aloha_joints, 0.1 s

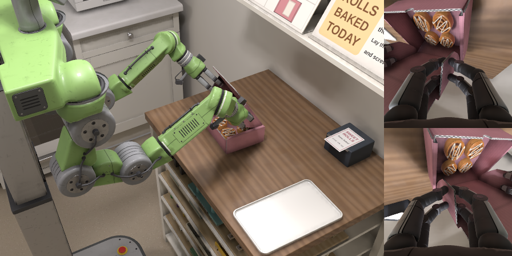R joints -2 -25 86 56 49 -92 -62, 611 -92 1006, 60 37 -71, -18 92 34, 1, tips 18 -6 147, 18 11 146, -18 9 147, -18 -6 145. L joints 1 -15 71 66 57 -101 -61, 616 104 1006, 57 -41 -71, 24 91 -34, 0, tips 18 7 147, 18 -9 148, -18 -9 147, -18 7 145. Torso joints 696. Base. Camera -59 -1092 1973, 33 69 -65, 89 -45 -3
[0.024, -0.263, 1.238, 1.149, 0.990, -1.770, -1.066, 0.00, 0.018, 0.007, 0.147, 0.018, -0.009, 0.148, -0.018, -0.009, 0.147, -0.018, 0.007, 0.145, -0.030, -0.441, 1.499, 0.977, 0.849, -1.599, -1.078, 0.00, 0.018, -0.006, 0.147, 0.018, 0.011, 0.146, -0.018, 0.009, 0.147, -0.018, -0.006, 0.145, 0.696, 0.000, 0.000, 0.000]

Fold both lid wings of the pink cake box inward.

[0.044, -0.328, 1.166, 1.240, 0.981, -1.636, -1.223, 0.00, 0.019, 0.001, 0.144, 0.018, -0.002, 0.144, -0.018, -0.001, 0.144, -0.018, 0.004, 0.145, -0.020, -0.511, 1.430, 1.072, 0.834, -1.469, -1.224, 0.00, 0.018, 0.000, 0.145, 0.018, 0.005, 0.144, -0.018, 0.002, 0.144, -0.018, -0.004, 0.145, 0.695, 0.000, 0.000, 0.000]
